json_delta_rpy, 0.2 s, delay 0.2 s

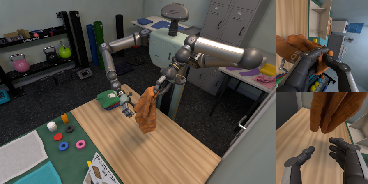R 519 78 974, 7 85 -52, 94 11 31, 40, tips 0 -30 145, 23 28 146, 0 28 146, -23 28 146. L 524 254 1290, 79 -2 -62, 62 0 79, 0, tips 0 10 145, 23 7 143, 0 -7 149, -23 1 144. Base. Camera 1040 601 1824, -55 -51 -66, -70 71 3

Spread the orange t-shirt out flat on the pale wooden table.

{"right": {"position": {"x": 1.2, "y": 5.6, "z": -3.2}, "rotation": {"roll": 0.7, "pitch": 5.1, "yaw": -2.4}}}
